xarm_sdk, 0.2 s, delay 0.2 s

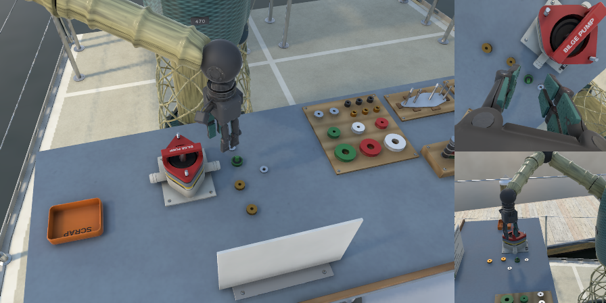R 692 30 165, 1 0 -100, -87 -50 -1, 45. Base. Camera 1305 -17 879, -62 6 -78, 10 100 0
arm.set_servo_cartesian([691.7, 29.7, 164.6, -179.6, 0.0, -60.1])
arm.set_gripper_position(339)
base.move(0.0, 0.0, 0.0)

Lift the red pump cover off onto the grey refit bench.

arm.set_servo_cartesian([692.2, -58.5, 184.0, -179.9, 0.1, -78.3])
arm.set_gripper_position(338)
